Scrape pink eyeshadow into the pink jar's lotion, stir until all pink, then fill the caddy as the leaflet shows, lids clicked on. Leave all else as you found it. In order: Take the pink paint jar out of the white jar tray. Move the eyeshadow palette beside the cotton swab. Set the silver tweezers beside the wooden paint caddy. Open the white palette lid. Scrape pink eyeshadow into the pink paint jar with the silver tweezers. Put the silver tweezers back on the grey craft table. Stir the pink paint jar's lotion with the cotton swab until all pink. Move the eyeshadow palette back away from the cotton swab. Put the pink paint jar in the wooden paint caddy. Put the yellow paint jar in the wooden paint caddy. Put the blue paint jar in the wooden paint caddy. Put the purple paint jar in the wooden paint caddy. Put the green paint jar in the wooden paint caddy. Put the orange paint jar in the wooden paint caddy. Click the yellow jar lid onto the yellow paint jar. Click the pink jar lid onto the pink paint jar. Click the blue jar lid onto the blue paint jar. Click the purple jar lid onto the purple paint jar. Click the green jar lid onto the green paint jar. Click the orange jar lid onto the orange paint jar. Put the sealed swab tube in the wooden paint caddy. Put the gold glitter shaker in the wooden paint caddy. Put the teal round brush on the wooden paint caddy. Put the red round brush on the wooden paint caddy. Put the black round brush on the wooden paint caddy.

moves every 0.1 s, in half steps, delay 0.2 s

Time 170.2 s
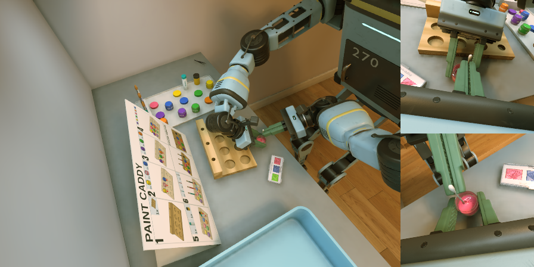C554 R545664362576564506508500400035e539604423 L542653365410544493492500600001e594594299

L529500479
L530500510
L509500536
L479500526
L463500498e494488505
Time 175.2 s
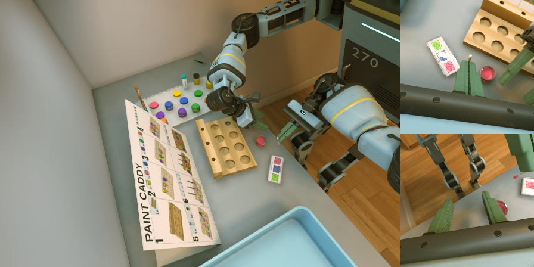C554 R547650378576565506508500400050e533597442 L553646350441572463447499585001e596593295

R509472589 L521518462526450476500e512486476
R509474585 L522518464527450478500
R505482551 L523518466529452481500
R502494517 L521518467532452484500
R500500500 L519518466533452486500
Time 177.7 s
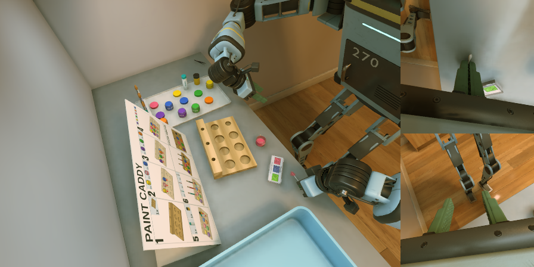C554 R550642402576564506508500400050e534592470 L568666319487594532407499463001e642609263

hold
L504500503
hold
hold
hold
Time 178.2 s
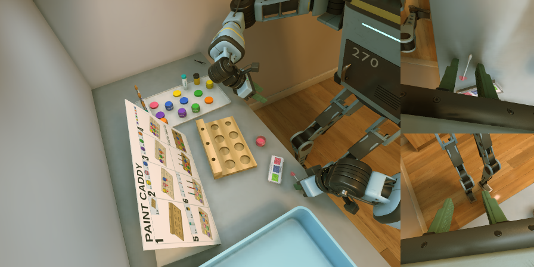C554 R550642402576564506508500400050e534592470 L568666319487594532407499463030e642609263

L500476500
L497456504497504499515
L485462519487520496500
L474482538476538492521
L467490546470546493500
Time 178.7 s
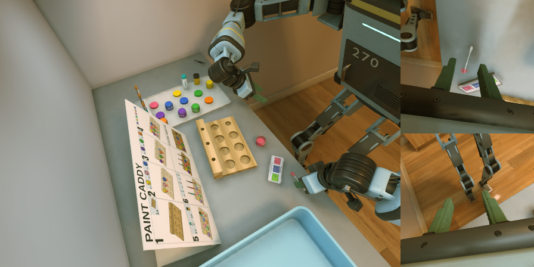C554 R550642402576565506508500400050e534592470 L568660320488595530406499466045e641607263

L467490546468546494500
L466488544468546498500
L465488542470546502500
L463490543469546505500
L465490542470544506500
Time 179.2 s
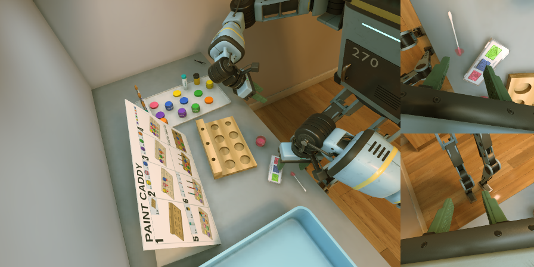C554 R550642402576564506508500400050e534592470 L559657332500600504400500509060e617603275

L478492527482526504500
L493496508495508503500
hold
L499500498500500500500
hold
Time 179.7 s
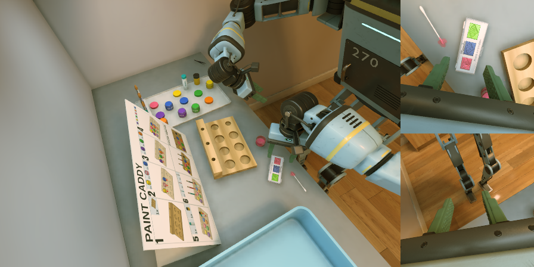C554 R550642402576564506508500400050e534592470 L553655339496599487406500533060e604599286

hold
L500524500
L500546500
L500546500503500501500e504516503
L498532501
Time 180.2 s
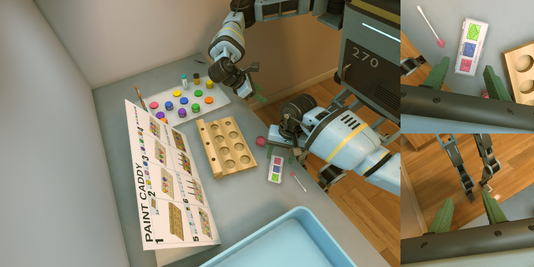C554 R550642402576564506508500400050e534592470 L553658339496599487406501533060e604600286

L500522500
L500514500
L500506500
L500502500
L500500500500500500476
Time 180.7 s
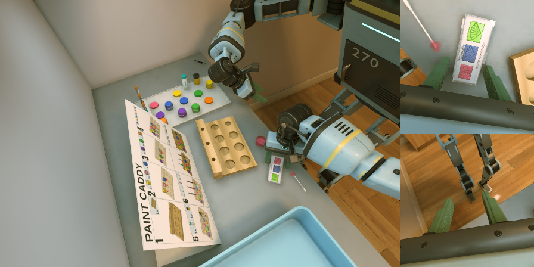C554 R550642402576564506508500400050e534592470 L552665339495599488406500533060e605603287

hold
hold
hold
hold
L500500500500500500493
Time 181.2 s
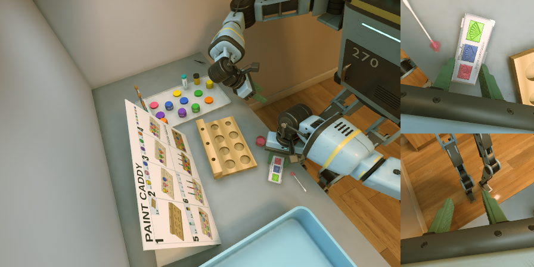C554 R550642402576564506508500400050e534592470 L552665339495599488406500533041e605604287

hold
L500500500500500500504
hold
hold
hold
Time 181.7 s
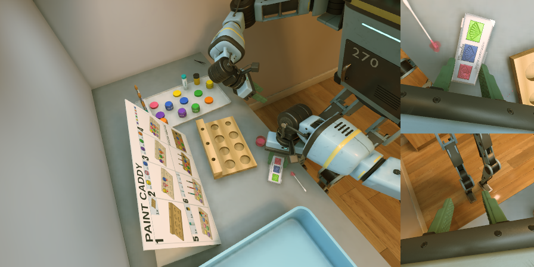C554 R550642402576564506508500400050e534592470 L552665339495599488406500533041e605604287

hold
L500482500
L501464497500494500500
L509462487498470501500
L517474476499446498500
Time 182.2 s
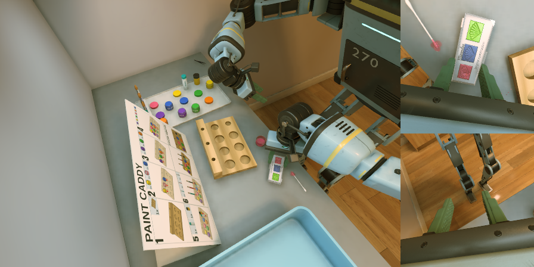C554 R550642402576564506508500400050e534592470 L552663339495599488405500533041e605603287

L520480468499436498500
L520484468500434500500
L521488467500434500500
L522490464499432498500
L521494467499432498500e522502478
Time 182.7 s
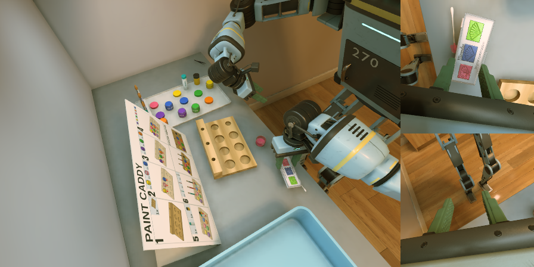C554 R550642402576564506508500400050e534592470 L557656332502599487402500481041e608602283

L521498467500434500500
L522500464500434500500
L523502466499432498500e528498475
L521504467499432498500e527486473
L520504468500434500500e529492474
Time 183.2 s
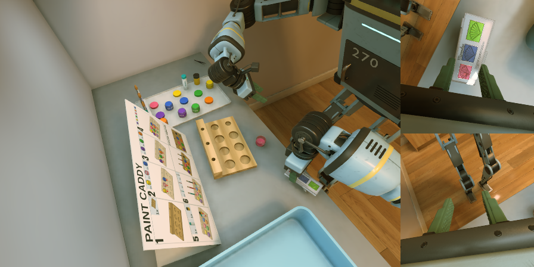C554 R550642402576564506508500400050e534592470 L563655322510599491433500426041e615604276

L521504467500434500500
L521504465499432498500
L521504465499434498500
L520504468500434500500
L520504468500434500500
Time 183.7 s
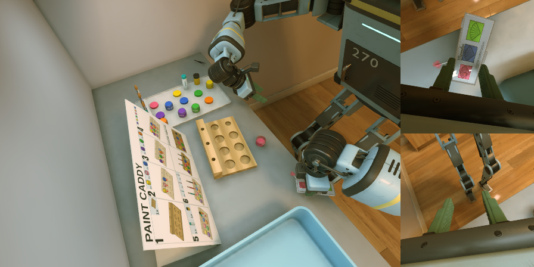C554 R550642402576564506508500400050e534592470 L569656313514599499491500400041e624604270

L520504468500434500500
L519504466498432501500e543498478
L519504466497432499500e544496480
L519504466499434498500e543498483
L519504466500434500500e546498484
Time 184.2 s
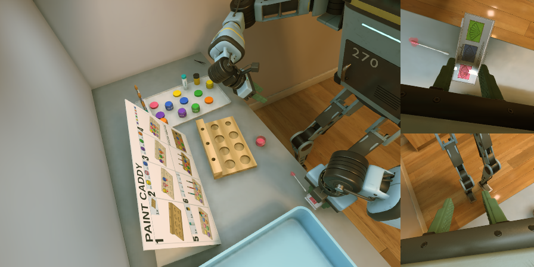C554 R550642402576564506508500400050e534592470 L574657304512599507553500415041e635605264

L519504466500434500500
L519504466500434500500
L517506467500434500500
L516504465500432500500
L518502464500432500500
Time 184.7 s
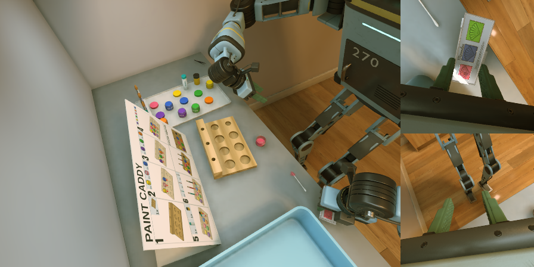C554 R550642402576564506508500400050e534592470 L579659294505599513593500463041e648605260

L518504464500434500500
L518504464500434500500
L518504464500434500500
L518504464500434500500
L518506464499438498500
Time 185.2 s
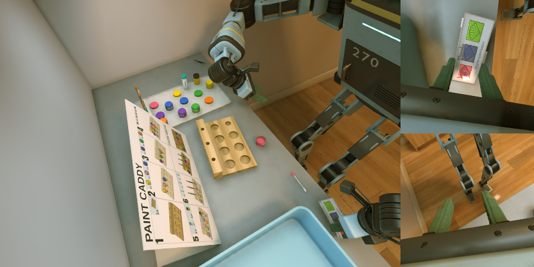C554 R550642402576564506508500400050e534592470 L584660284496599514596500527041e660603257

L515510468497460499500
L514518475
L509522487
L503524496
L500518500
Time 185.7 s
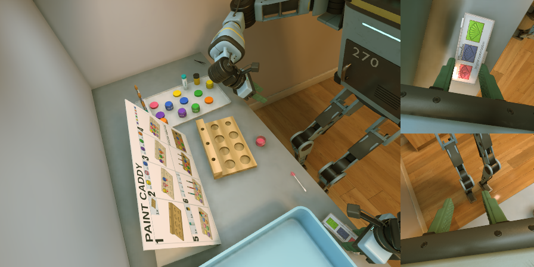C554 R550642402576564506508500400050e534592470 L588663276492599511580500559041e668602256

L500514500
hold
L500510500502500499500
hold
hold
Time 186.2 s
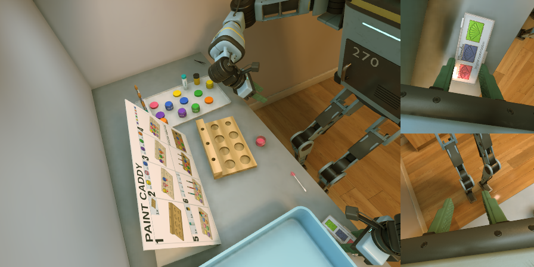C554 R550642402576565506508500400050e534592470 L588666276492599511581500559041e669603257

L500506500502500499519
L500504500
L500500500
L501496502
hold
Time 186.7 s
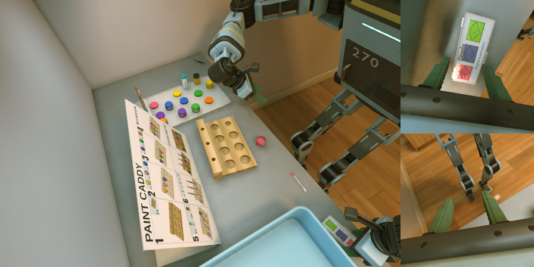C554 R550642402576564506508500400050e534592470 L588666276492599512580499559060e669603257

hold
hold
hold
L500476500
L500450500
